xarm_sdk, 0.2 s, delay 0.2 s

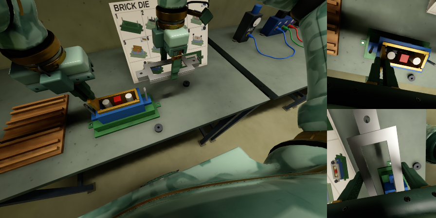R 468 -149 162, 0 0 -100, -100 -1 0, 80. L 432 106 162, 13 0 -99, 1 -100 0, 8. Base. Camera 180 -24 397, 50 -18 -85, -35 -94 0
right.set_servo_cartesian([467.7, -148.9, 162.1, 180.0, 0.2, -89.5])
right.set_gripper_position(618)
left.set_servo_cartesian([432.0, 106.0, 162.5, -180.0, -7.6, 0.4])
left.set_gripper_position(58)
base.move(0.0, 0.0, 0.0)

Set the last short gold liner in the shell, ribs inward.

right.set_servo_cartesian([467.5, -148.9, 164.6, 180.0, 0.2, -89.6])
right.set_gripper_position(540)
left.set_servo_cartesian([440.6, 103.8, 156.1, -180.2, -0.7, 0.5])
left.set_gripper_position(0)
